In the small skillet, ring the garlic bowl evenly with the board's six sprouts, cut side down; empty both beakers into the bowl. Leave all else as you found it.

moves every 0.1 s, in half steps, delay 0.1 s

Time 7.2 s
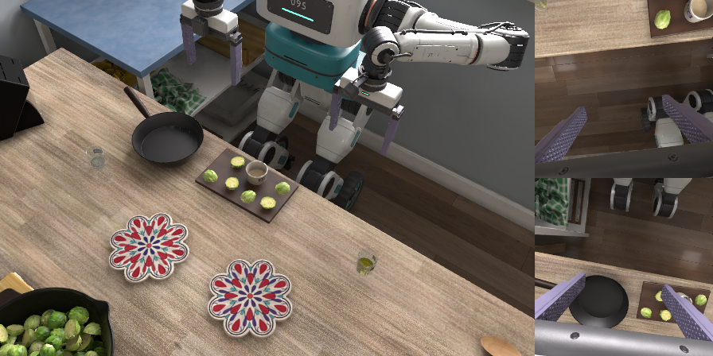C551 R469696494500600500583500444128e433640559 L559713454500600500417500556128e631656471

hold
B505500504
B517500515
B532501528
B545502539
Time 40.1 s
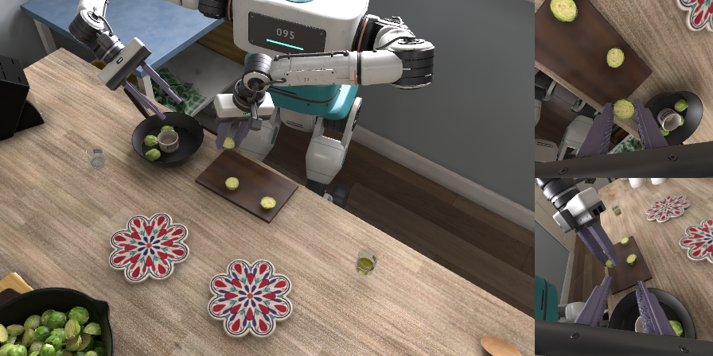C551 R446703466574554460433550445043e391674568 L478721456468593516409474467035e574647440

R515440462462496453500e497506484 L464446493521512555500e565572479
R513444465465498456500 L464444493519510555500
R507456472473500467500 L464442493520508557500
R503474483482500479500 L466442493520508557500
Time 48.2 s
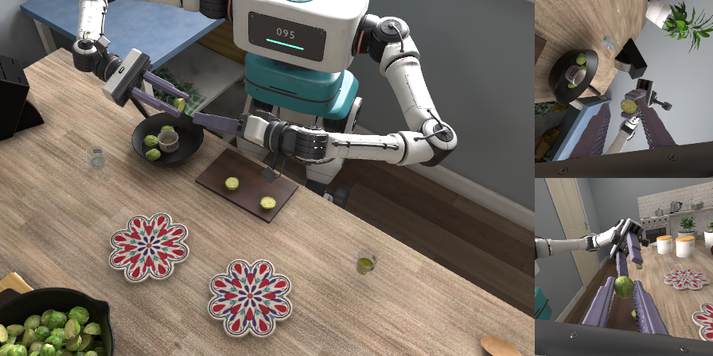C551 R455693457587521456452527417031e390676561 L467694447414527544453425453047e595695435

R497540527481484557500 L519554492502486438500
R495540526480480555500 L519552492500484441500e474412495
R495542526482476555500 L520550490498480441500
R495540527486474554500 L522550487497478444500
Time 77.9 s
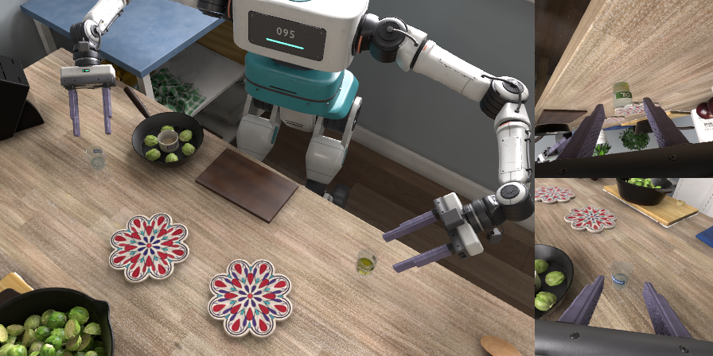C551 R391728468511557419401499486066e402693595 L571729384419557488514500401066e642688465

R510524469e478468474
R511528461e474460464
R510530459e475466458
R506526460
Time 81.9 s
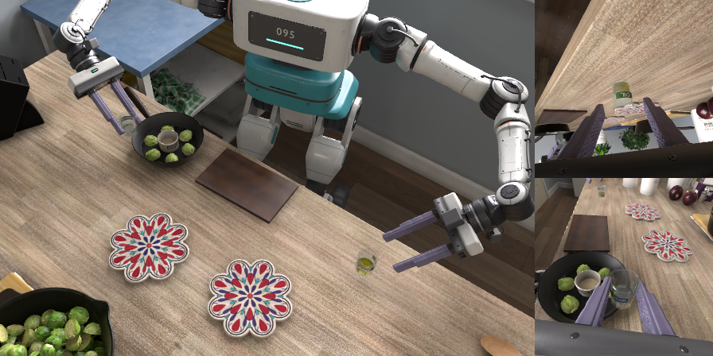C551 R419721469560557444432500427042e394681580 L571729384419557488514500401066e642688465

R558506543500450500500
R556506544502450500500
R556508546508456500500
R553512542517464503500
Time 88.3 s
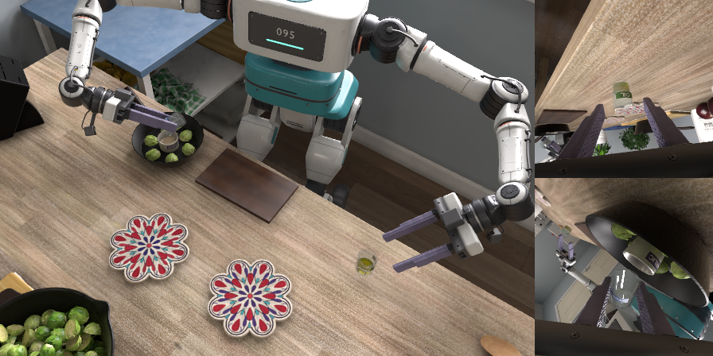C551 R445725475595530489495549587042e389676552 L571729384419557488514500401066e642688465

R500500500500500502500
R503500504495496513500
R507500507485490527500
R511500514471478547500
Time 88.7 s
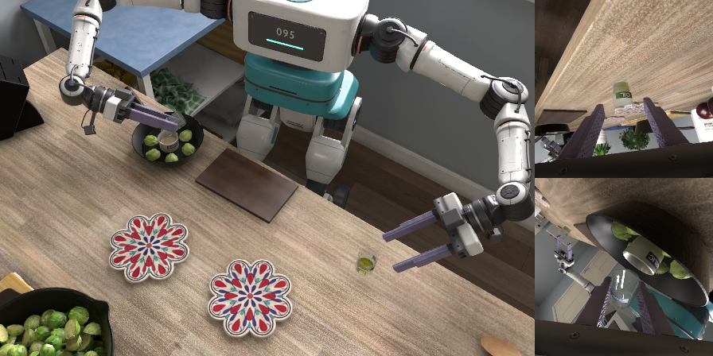C551 R445725476593534489492550586042e389676553 L571729384419557488514500401066e642688465

R510502518455466562500
R504502522445454562500
R497500523442444555500
R488500523441436542500
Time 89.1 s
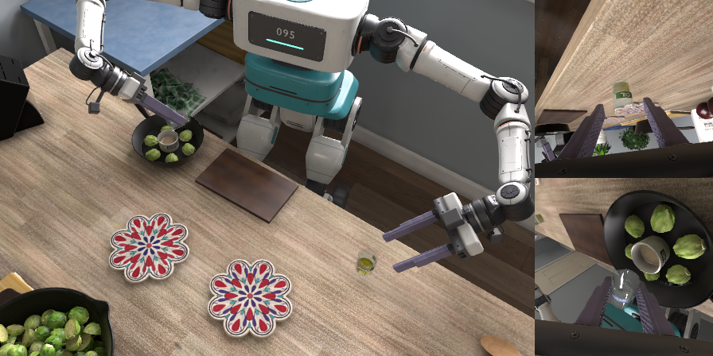C551 R447726480575566494450562561042e390671558 L571729384419557488514500401066e642688465

R486500521440428528500
R484500520438424517500
R482500514436424507500e502514528
R483496507434426497500e502514530
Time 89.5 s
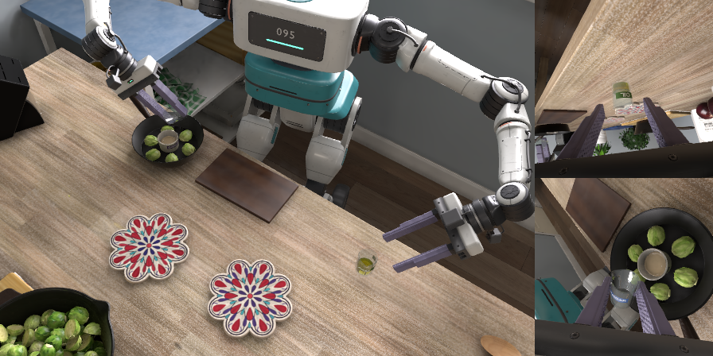C551 R444726484559580493420559496042e390672562 L571729384419557488514500401066e642688465

R480490500433428491500e502512522
R465470487431440491500
R447448470432460495500
R432426455448498504500
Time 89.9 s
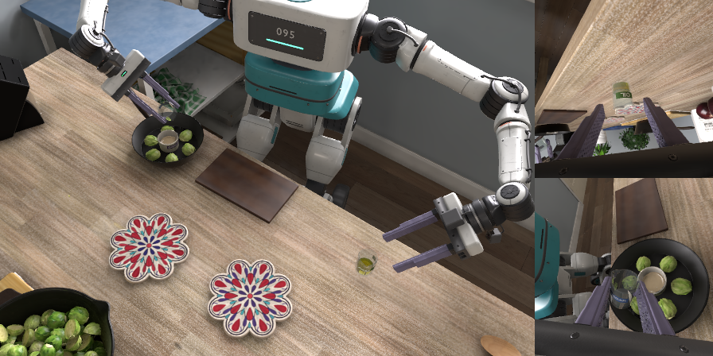C551 R439722484568572486441542431042e391675568 L571729384419557488514500401066e642688465

R419416441467534509500
R401436426474560511500
R390472418476574511500 L498502500
R391522424477574509500 L489508498
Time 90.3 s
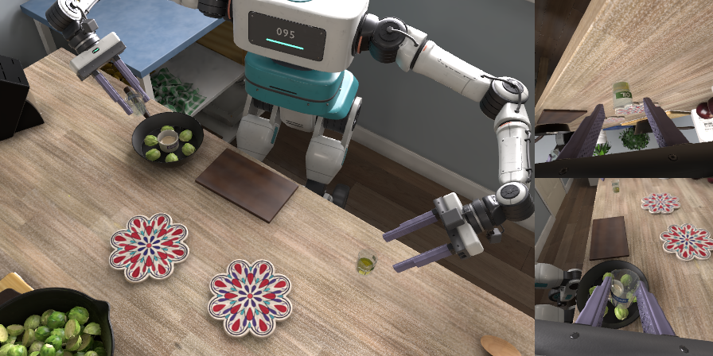C551 R421707471557568453427516434042e392677576 L571729384419557488514500401066e642688465

R399566433479566508500 L479516496
R416596446481554508500 L467524497
R437606460485542507500 L460526496
R467602480493524504500 L458528494
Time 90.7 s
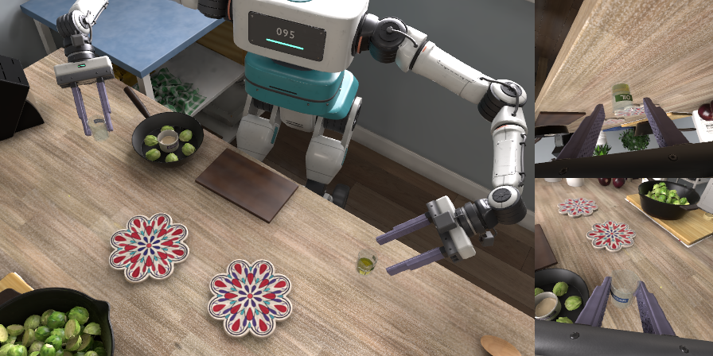C551 R399718456522560423403503475042e395681582 L566732383419557488514500401066e641689463

R493586493 L460528496502500498500
R500564500500502500500 L467524497e487504484
R500540502498502502520 L473518497500498500497
R500520502 L485510499
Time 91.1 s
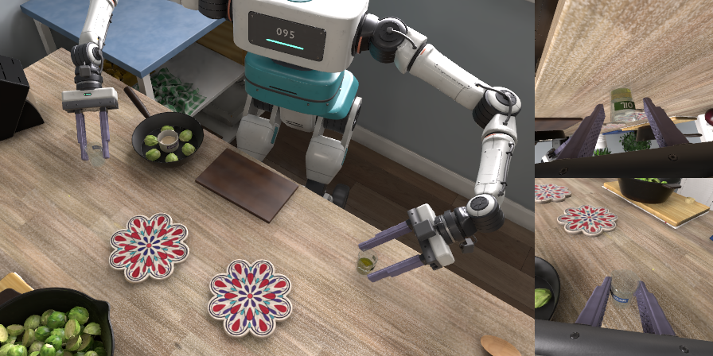C551 R395737454513558419401501485042e394682581 L558738382419558489514500401066e638692460

R502506502500500500500
hold
R500502500 L500500500500500500497
hold
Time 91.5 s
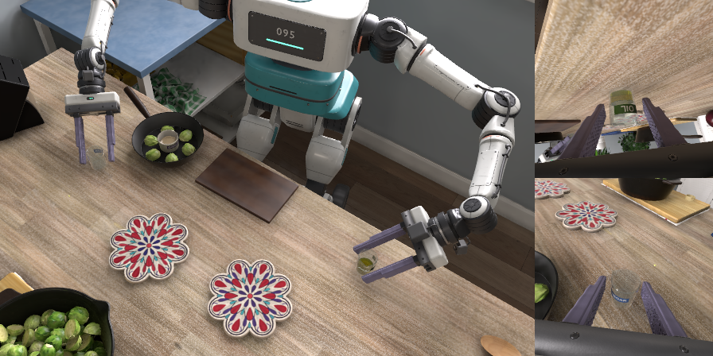C551 R395739454512557419401500486062e394682581 L556739382419558488515500401063e637692460

L500500500500500500497
hold
L500500500500500500497
hold
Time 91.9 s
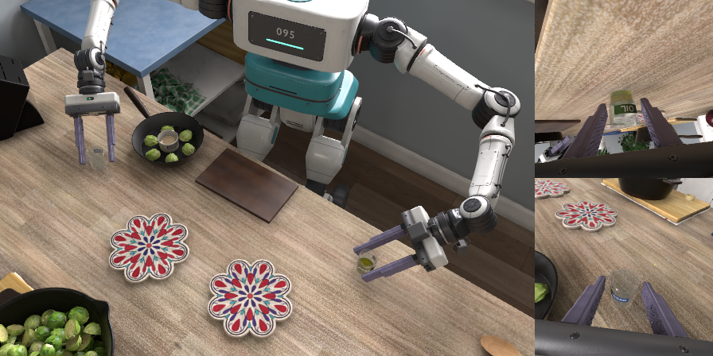C551 R395739454512558419401500486062e394682581 L556739382419558488515500401057e637692460

L500500500500500500497
hold
L500500500500500500497
hold
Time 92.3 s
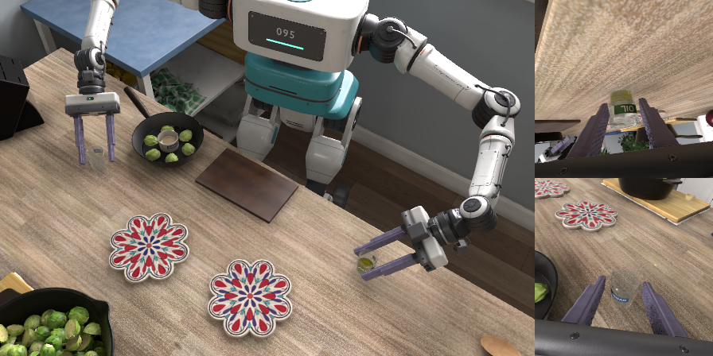C551 R395739454512558419401500486062e394682581 L556739382419558488515500401051e637692460

L500500500500500500497
hold
L500500500500500500497
hold
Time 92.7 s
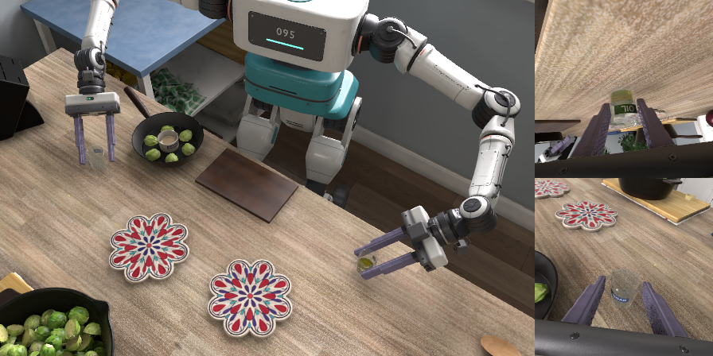C551 R395739454512558419401500486062e394682581 L556739382419558488515500401045e637692460

L500500500500500500497
hold
hold
hold
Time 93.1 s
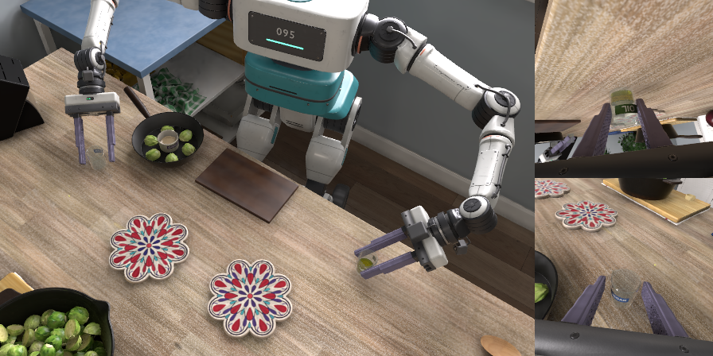C551 R395739454512558419401500486062e394682581 L556739382419558488515500401042e637692460

R498490513 L502490498
R496476529 L502476498500502500500
R490458553e528524560 L498454500
R488444574e542538575 L493438504
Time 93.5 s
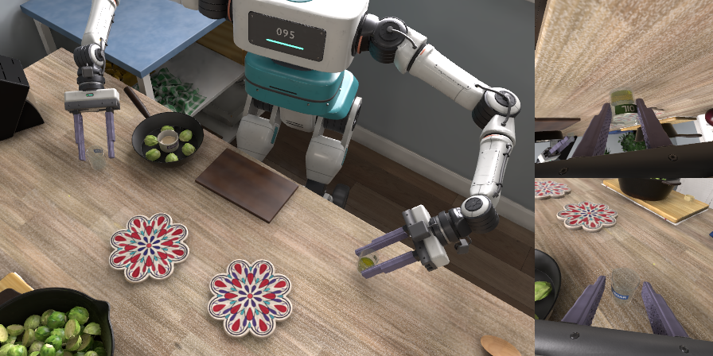C551 R394737457512558419401500486062e395682584 L556737382419558489514500401042e637691460

R490428580 L475428517500504500500
R491416575 L453428532500506500500
R492416571 L432456546500510500500
R492418563 L417480555500512502500
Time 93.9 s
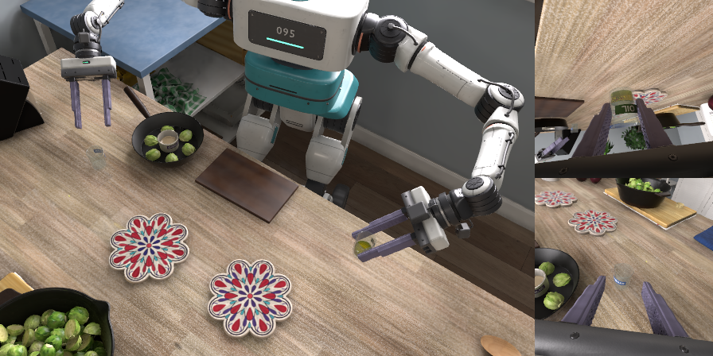C551 R392722473511557419401500486062e405690600 L551722385419558491512500401042e638688459

R493438544 L410496561500512502500
R495460527 L410502561500512500500
R498480513 L410504561500512500500
L412502561500512502500
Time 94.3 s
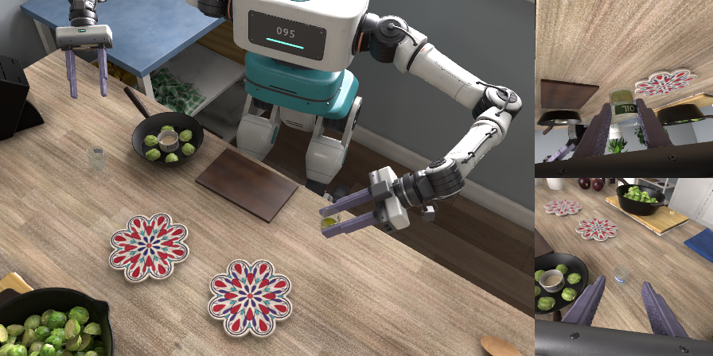C551 R391708483512558419401500486062e409692605 L532720398418558498503500400042e635689457

L412502561500512502500
L412502561500512500500e465502468
L410502561500512500500
L412502561500512500500
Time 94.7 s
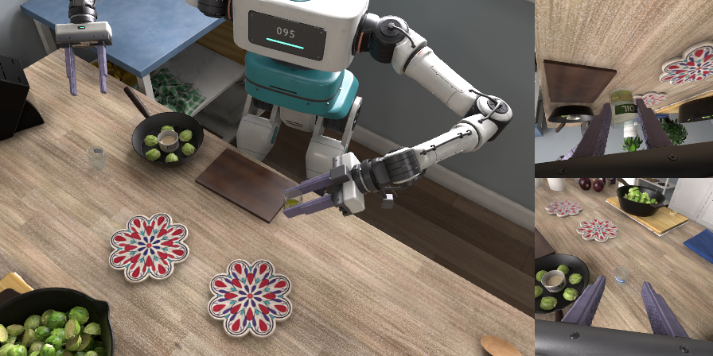C551 R391707484512558419401500486062e409692605 L512721411418558505494500400042e628690451

L412502561500512500500
L412502559500510500500
L412502559500510502500
L412502561500512502500
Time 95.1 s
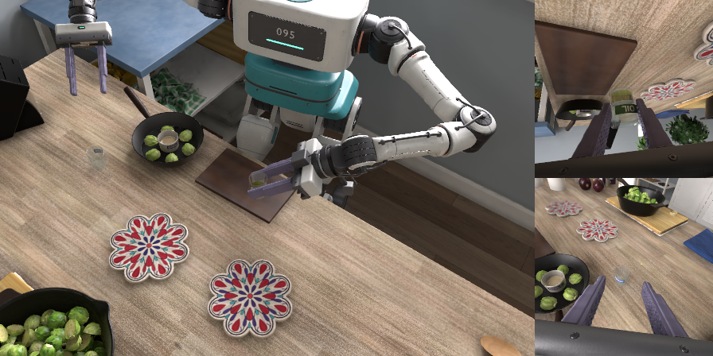C551 R390707484512558419401500486062e409693604 L493721425419558512485500401042e617692443

L412502561500512500500e429500470
L412502561500512500500e419496472
L412502561500512500500e420502477
L414504558500510500500e415504483
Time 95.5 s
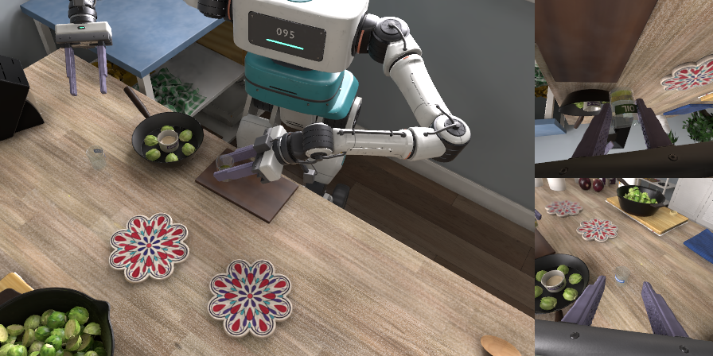C551 R390707484512558419401500486062e409693604 L473722438421558520476500403042e600693436

L414502558500510500500e412500487
L412502559500512502500e407496492
L412502561500512502500e408496498
L414502558498512500500e405498505
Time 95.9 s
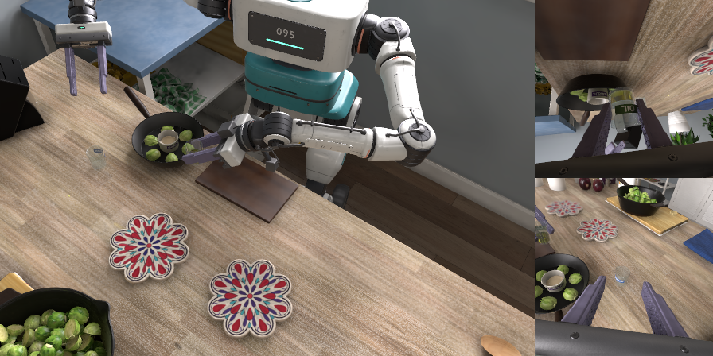C551 R390707484512558419401500486062e409692604 L454723451423558527468501405042e580693433

L419506555492516502500
L430508549484520501500
L457512531474524501500
L484516511466528503500
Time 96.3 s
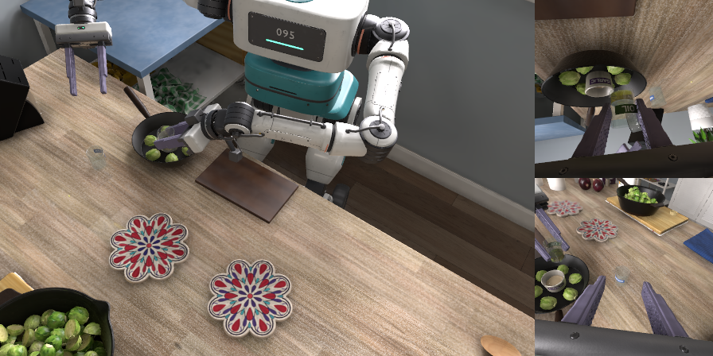C551 R390707484512558419401500486062e409693604 L436724463427559533456495410042e560693435

L498516500466526503500
L502514498472520502500
L500508500480514502500
L500506500488508500500
